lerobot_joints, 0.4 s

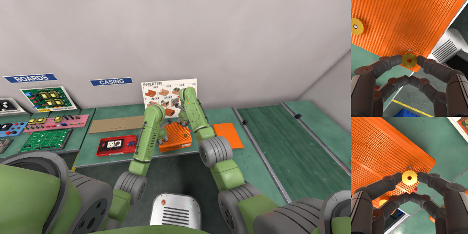R joints -22 19 57 22 138 122 -166, 577 1 944, 0 0 -100, 83 -56 0, 19, tips 18 -17 146, 18 18 146, -18 6 142, -18 -6 143. L joints -9 -21 60 79 106 164 160, 435 143 943, -1 0 -100, -71 -71 0, 19, tips 18 17 146, 18 -18 146, -18 -7 142, -18 5 142. Torso joints 765. Base. Head 7 52. Camera 108 10 1605, 61 7 -79, 12 -99 0
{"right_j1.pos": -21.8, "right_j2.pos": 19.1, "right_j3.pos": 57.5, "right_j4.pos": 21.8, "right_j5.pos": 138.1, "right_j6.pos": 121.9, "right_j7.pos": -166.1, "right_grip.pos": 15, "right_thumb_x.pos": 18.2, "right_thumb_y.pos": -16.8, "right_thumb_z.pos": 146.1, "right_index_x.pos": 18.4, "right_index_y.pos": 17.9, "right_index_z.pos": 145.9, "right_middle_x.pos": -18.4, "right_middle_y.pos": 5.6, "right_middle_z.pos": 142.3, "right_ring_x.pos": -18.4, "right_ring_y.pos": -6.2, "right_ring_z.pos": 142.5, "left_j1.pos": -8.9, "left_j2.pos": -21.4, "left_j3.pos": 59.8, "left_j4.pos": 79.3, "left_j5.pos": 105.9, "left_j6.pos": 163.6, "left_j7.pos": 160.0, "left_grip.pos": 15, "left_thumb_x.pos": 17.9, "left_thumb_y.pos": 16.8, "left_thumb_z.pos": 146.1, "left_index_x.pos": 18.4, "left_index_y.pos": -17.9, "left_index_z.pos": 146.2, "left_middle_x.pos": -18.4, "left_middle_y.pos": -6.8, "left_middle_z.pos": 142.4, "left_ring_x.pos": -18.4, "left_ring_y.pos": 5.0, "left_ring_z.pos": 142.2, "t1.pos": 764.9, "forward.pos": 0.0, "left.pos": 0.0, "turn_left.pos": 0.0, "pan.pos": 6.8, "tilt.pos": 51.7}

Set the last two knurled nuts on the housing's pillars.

{"right_j1.pos": -22.1, "right_j2.pos": 19.8, "right_j3.pos": 54.7, "right_j4.pos": 22.1, "right_j5.pos": 139.7, "right_j6.pos": 118.8, "right_j7.pos": -166.5, "right_grip.pos": 3, "right_thumb_x.pos": 18.2, "right_thumb_y.pos": -3.5, "right_thumb_z.pos": 141.0, "right_index_x.pos": 18.4, "right_index_y.pos": -1.4, "right_index_z.pos": 138.6, "right_middle_x.pos": -18.4, "right_middle_y.pos": -1.3, "right_middle_z.pos": 138.9, "right_ring_x.pos": -18.4, "right_ring_y.pos": 1.5, "right_ring_z.pos": 139.1, "left_j1.pos": -9.3, "left_j2.pos": -18.6, "left_j3.pos": 53.1, "left_j4.pos": 82.7, "left_j5.pos": 108.4, "left_j6.pos": 161.0, "left_j7.pos": 162.9, "left_grip.pos": 3, "left_thumb_x.pos": 18.0, "left_thumb_y.pos": 3.5, "left_thumb_z.pos": 140.5, "left_index_x.pos": 18.4, "left_index_y.pos": 2.4, "left_index_z.pos": 138.0, "left_middle_x.pos": -18.4, "left_middle_y.pos": 1.1, "left_middle_z.pos": 138.8, "left_ring_x.pos": -18.4, "left_ring_y.pos": -1.9, "left_ring_z.pos": 138.8, "t1.pos": 764.9, "forward.pos": 0.0, "left.pos": 0.0, "turn_left.pos": 0.0, "pan.pos": 6.8, "tilt.pos": 51.7}
